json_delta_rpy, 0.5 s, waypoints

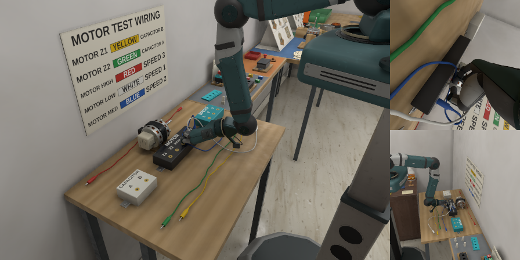R 498 194 898, 91 -19 -38, 19 98 -4, 0, tips 17 36 106, 20 57 109, 7 45 62. Camera -113 794 1492, 57 -60 -56, -72 -69 0

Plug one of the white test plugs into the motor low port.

{"arm": {"position": {"x": -1.6, "y": -2.2, "z": -9.0}, "rotation": {"roll": -0.2, "pitch": 0.3, "yaw": 0.0}, "thumb": {"thumb_x": 2.2, "thumb_y": 17.1, "thumb_z": -10.0}, "index": {"index_x": 1.7, "index_y": -18.0, "index_z": -11.9}, "middle": {"middle_x": 0.0, "middle_y": 0.0, "middle_z": -0.1}}}
